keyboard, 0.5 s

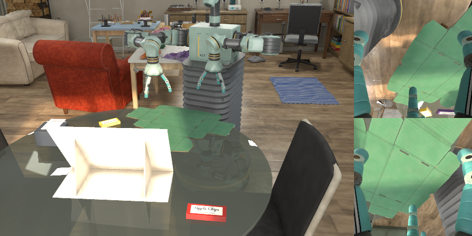R -129 604 1685, 0 100 0, 44 0 90, 142, tips 0 -82 147, 71 41 147, -71 41 147. L 187 608 1741, 0 100 0, 56 0 -83, 142, tips 0 82 147, 71 -41 147, -71 -41 147. Base. Camera 762, -1 41 91, 100 2 0

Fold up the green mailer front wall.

R> d47 f63 s50 L> a29 f41 w34 x9 thumb 0 -4 0 index -3 2 1 middle 3 2 1
